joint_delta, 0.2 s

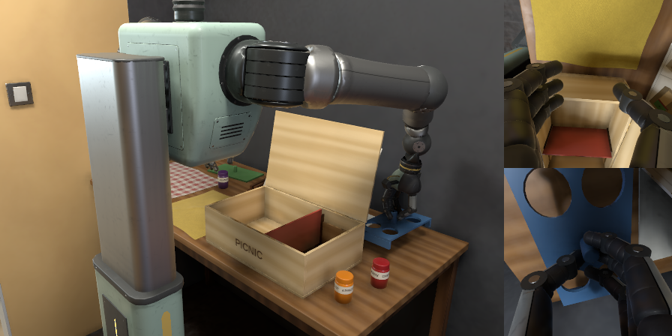R joints 84 24 -112 58 -62 14 46, 645 -207 895, -1 13 -99, 15 98 13, 7, tips 0 -11 144, 23 4 145, 0 13 147, -23 1 143. L joints 114 59 -126 140 -72 -4 -13, 344 271 1013, 0 1 -100, 100 1 0, 59, tips 0 39 145, 23 -37 147, 0 -38 147, -23 -38 146. Torso joints 841. Base. Camera -472 -757 1437, 65 69 -32, 73 -68 0

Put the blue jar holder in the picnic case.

R544532491540481517505493t500511495i500495498m500487495r500500500 L500500500501500500501501t500500500i500500500m500500500r500500500 B500500500
